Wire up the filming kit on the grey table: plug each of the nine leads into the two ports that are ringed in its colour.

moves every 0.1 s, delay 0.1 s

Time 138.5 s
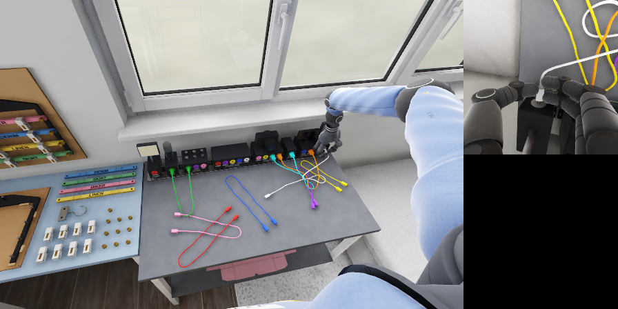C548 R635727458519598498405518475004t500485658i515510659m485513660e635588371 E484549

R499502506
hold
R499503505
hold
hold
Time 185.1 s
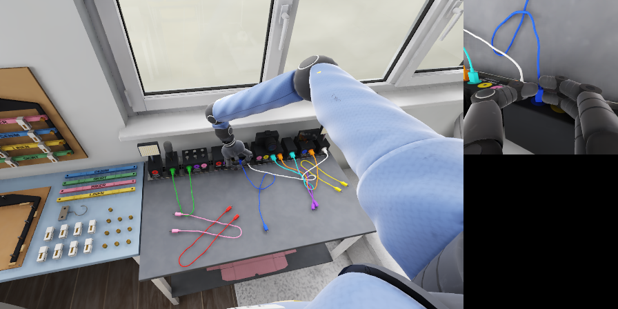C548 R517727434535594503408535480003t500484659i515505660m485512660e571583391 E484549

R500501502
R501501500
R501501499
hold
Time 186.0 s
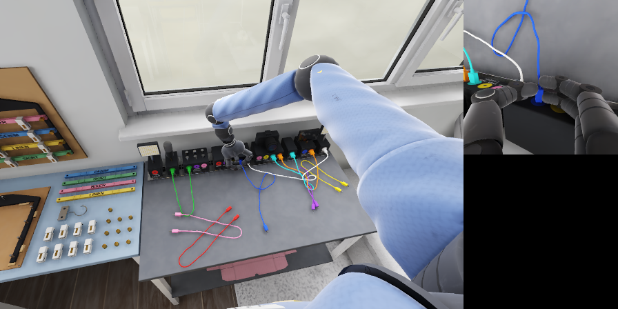C548 R517727434535594503408535480003t500484659i515506660m485513660e571582390 E484549

R501501501t500491500i500516501m500510500
R500500499i500508501m500510501
R501493491t500498500m500508500
R504486483m500505500e482485502
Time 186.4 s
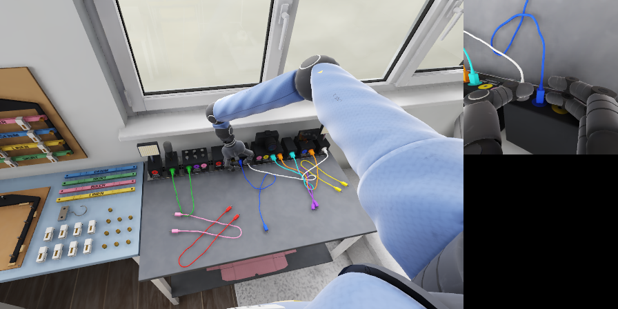C548 R517727433535594503408534480025t500475658i515523660m485522660e572582390 E484549

R507483477499498501500t500501500m500501500e487481504
R507484475499493501500m500497500
R508487477499486501500
R507489480499478502500m500497500
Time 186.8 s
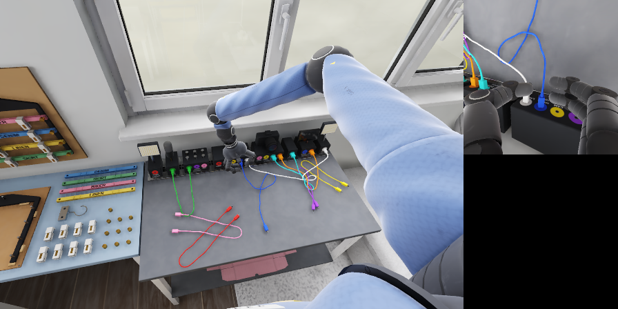C548 R519721425534594504409534477026t500476658i515523660m485525660e580576391 E484549

R508493480498472503500
R508494477497468504500e495479503
R510495474497466504500e498481502
R511497473497466503500e508496499
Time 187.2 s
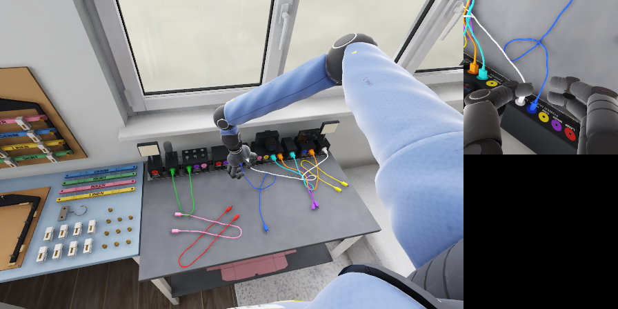C548 R521716416527595514423530444025t500476658i515523660m485523660e591568391 E484549

R511499474497466503500
R511501474496467503500
R510500476496466503500e508503497
R511501475495466502500e511504497
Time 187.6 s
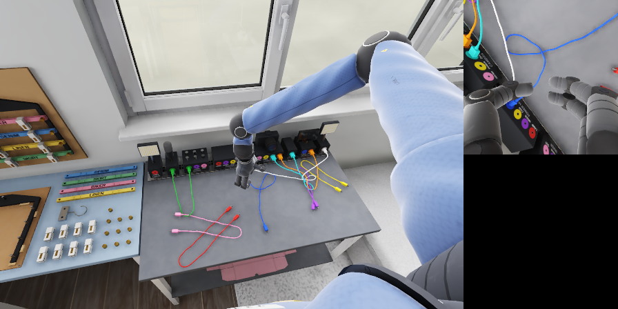C548 R524715406515597521458526413025t500476658i515523660m485523660e607566387 E484549

R512502474495466502500e502499499
R510502474496466502500e500499500
R510504474496466501500e501506499
R511505475495465501500
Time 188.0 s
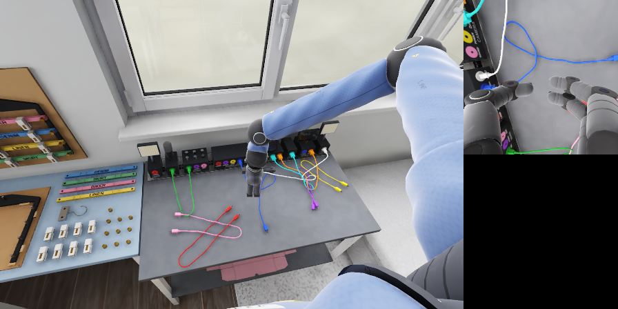C548 R528714395503598521504520402025t500476658i515523660m485523660e624568381 E484549

R511505476495465500500
R511506475495465500500e488502505
R510506475496466499500e488508505
R510507475496466499500e482504509
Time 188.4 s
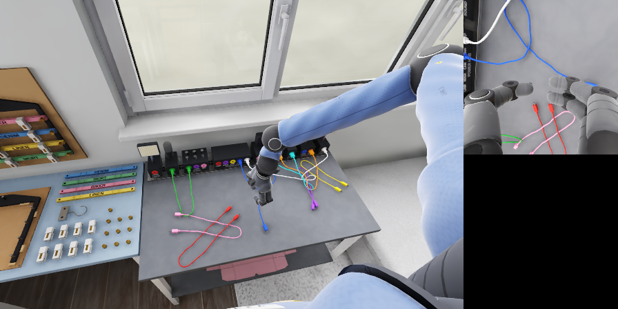C548 R531715386496599515545516412025t500476658i515523660m485523660e636570375 E484549

R510508476496466498500e472497516
R509509477496466498500e473503515
R508509476497466498500e473510513
R509510476497466497500e470507517
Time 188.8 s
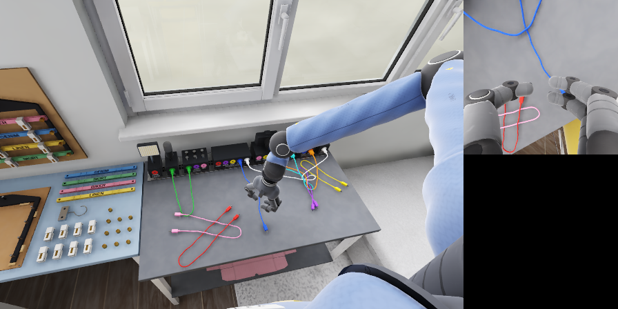C548 R535718375493600507585509449025t500476658i515523660m485523660e641572371 E484549

R510510476498466497500e463500522
R509510476498466497500e463507520
R509509477498467497500e467512517
R508509478499470497500e463511519
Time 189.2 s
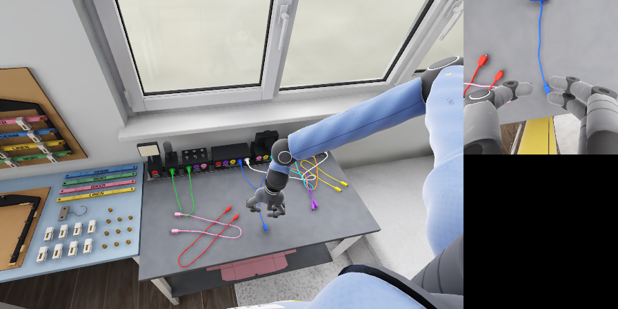C548 R539721364496600502600504495025t500476658i515523660m485523660e642575370 E484549

R507508482499475497500
R505507487499482498500
R502505493499490499500
R501503497
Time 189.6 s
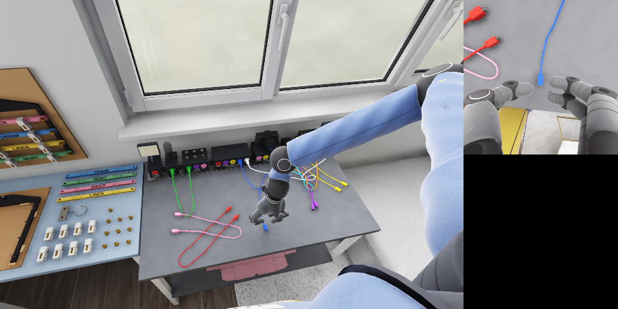C548 R541724357500600500595500531025t500476658i515523660m485523660e641578370 E484549

hold
hold
hold
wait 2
R499503499
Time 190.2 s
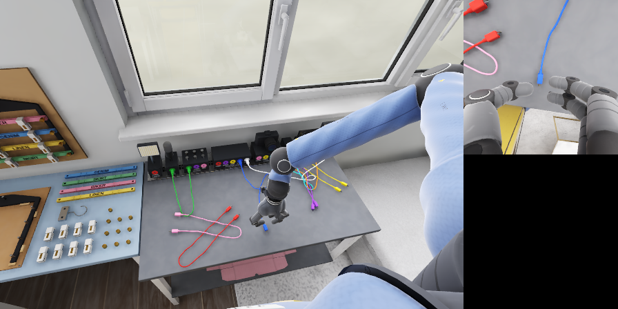C548 R542724356500600500594500533025t500476658i515523660m485523660e640578371 E484549

hold
hold
R501502500
hold
R500509501
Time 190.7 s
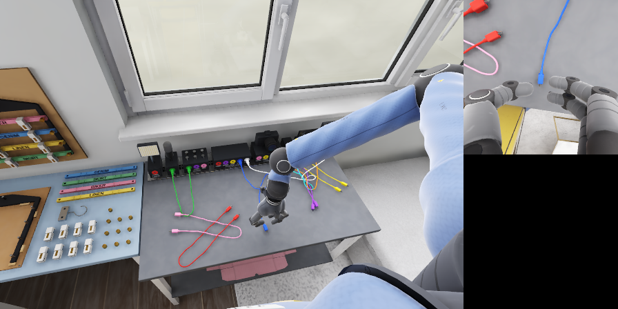C548 R541724356500600500594500533025t500476658i515523660m485523660e640578371 E484549

R500521503
R499530504500499500500
R499533503
R499529502
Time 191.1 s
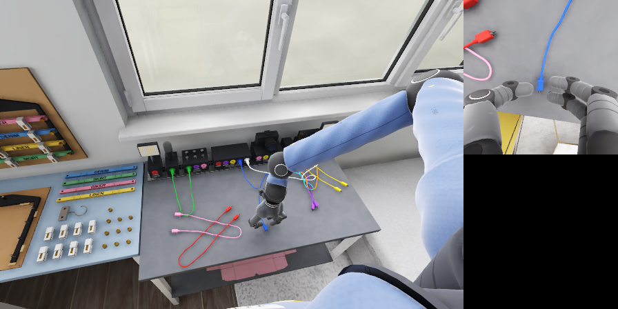C548 R541732358501600500594499534025t500476658i515523660m485523660e638582371 E484549

R501522500
R501514499500500501500e471513512
hold
hold
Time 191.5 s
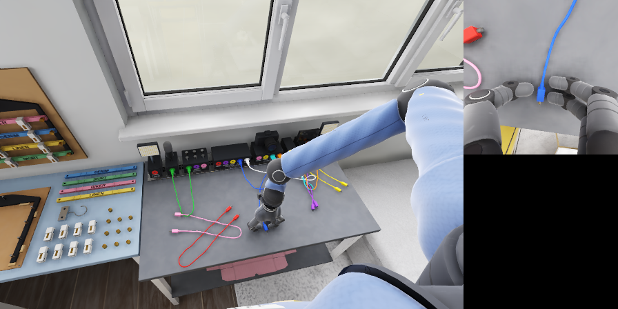C548 R541739358500600500594500534024t500476658i515523660m485523660e636588371 E484549

R501503499t500503500i500496500m500496500
R501502499t500504500i500495500m500495500
R501501500
Rt500503500i500495500m500495500
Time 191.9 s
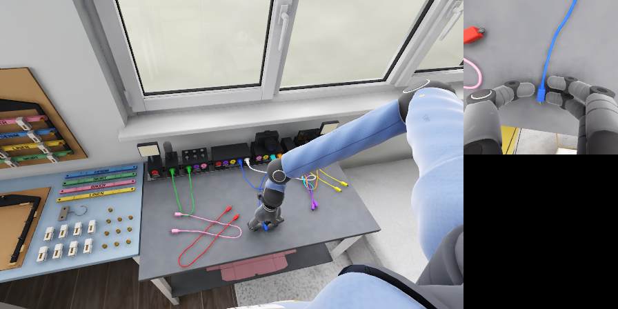C548 R540739358500600501594500534018t500479658i515519660m485519660e636589370 E484549

Rt500503500i500495500m500495500
Ri500495500m500495500
R501502499t500503500i500495500m500495500
Rt500504500i500495500m500495500
